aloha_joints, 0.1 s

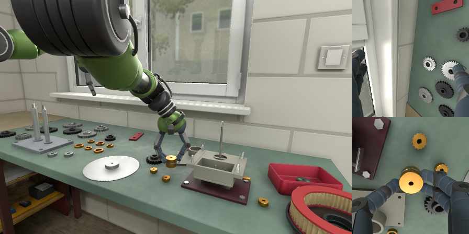R joints -19 -9 87 -41 -74 -90, 405 -185 57, 1 0 -100, -49 87 0, 29, tips 0 -24 145, 12 23 147, -12 22 146. L joints 5 2 112 -1 -111 -6, 563 261 288, 69 1 -72, -72 1 -69, 126, tips 0 75 145, 12 -74 147, -12 -74 147. Torso joints 823. Base. Camera -121 -441 315, 89 41 -21, 42 -91 2
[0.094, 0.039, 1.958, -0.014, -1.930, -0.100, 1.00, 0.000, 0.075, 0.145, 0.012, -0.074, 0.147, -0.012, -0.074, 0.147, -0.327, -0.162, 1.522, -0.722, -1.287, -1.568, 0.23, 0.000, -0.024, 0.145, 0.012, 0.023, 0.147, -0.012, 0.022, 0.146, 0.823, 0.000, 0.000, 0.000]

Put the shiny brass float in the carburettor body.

[0.094, 0.038, 1.958, -0.014, -1.930, -0.100, 1.00, 0.000, 0.075, 0.145, 0.012, -0.074, 0.147, -0.012, -0.074, 0.147, -0.308, -0.204, 1.735, -0.698, -1.423, -1.678, 0.11, 0.000, -0.017, 0.143, 0.012, 0.016, 0.145, -0.012, 0.018, 0.146, 0.823, 0.000, 0.000, 0.000]
